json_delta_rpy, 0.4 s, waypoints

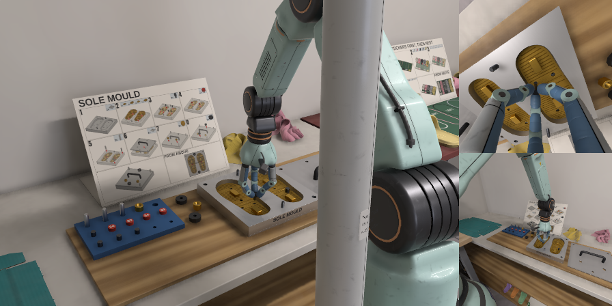R 453 -108 69, 0 0 -100, 87 49 0, 7, tips 0 -11 147, 10 6 146, -10 6 146. Base. Camera -297 527 657, 73 -53 -44, -58 -82 3

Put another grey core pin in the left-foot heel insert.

{"arm": {"position": {"x": 0.0, "y": 0.0, "z": -12.0}, "rotation": {"roll": -0.8, "pitch": 1.4, "yaw": 0.1}, "grip": 0.00, "thumb": {"thumb_x": 0.0, "thumb_y": 8.9, "thumb_z": -4.2}, "index": {"index_x": -9.5, "index_y": -5.9, "index_z": -5.4}, "middle": {"middle_x": 10.7, "middle_y": -6.8, "middle_z": -6.7}}, "base": {"forward": 0.1, "left": 0.4, "turn_left": 0.0}}
